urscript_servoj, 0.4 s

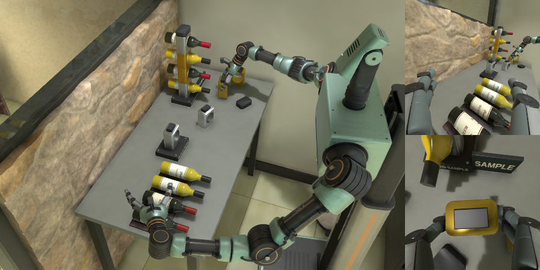R joints 22 55 52 63 -67 56, 529 -681 80, 42 0 -91, 1 -100 0, 71, tips 0 -46 145, 12 43 147, -12 43 147. L joints 35 19 61 97 -76 10, 679 190 233, 41 -90 -13, -91 -41 0, 126, tips 0 75 145, 12 -74 147, -12 -74 147. Torso joints 690. Base. Camera 348 995 1327, 12 -71 -70, -98 -17 0
servoj([0.3867, 0.9670, 0.9101, 1.1037, -1.1726, 0.9850]) # right
rq_move(111) # right
set_thumb([0.000, -0.046, 0.145]) # right
set_index([0.012, 0.043, 0.147]) # right
set_middle([-0.012, 0.043, 0.147]) # right
servoj([0.6147, 0.3377, 1.0702, 1.6851, -1.3280, 0.1731]) # left
rq_move(0) # left
set_thumb([0.000, 0.075, 0.145]) # left
set_index([0.012, -0.074, 0.147]) # left
set_middle([-0.012, -0.074, 0.147]) # left
set_torso([0.690])
set_base([0.000, 0.000, 0.0000])

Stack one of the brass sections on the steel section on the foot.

servoj([0.2451, 1.1326, 1.2417, 1.2052, -1.2439, 1.2823]) # right
rq_move(140) # right
set_thumb([0.000, -0.008, 0.137]) # right
set_index([0.012, 0.013, 0.141]) # right
set_middle([-0.012, 0.013, 0.141]) # right
servoj([0.6149, 0.3380, 1.0689, 1.6859, -1.3284, 0.1720]) # left
set_base([0.000, 0.000, -0.0002])
